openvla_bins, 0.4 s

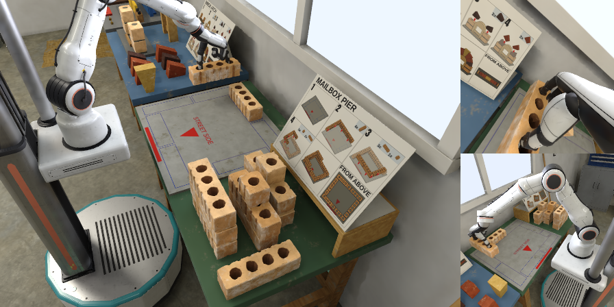R -76 -427 1622, 0 75 66, 92 -26 30, 81, tips 21 -2 177, 22 136 179, 9 64 89, -15 60 80, -31 59 72. Base. Camera 961, -1 -74 -67

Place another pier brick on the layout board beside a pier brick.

127 132 144 128 128 128 123 128 128 128 128 128 128 128 128 128 128 128 128 128 128 128 128 128 128
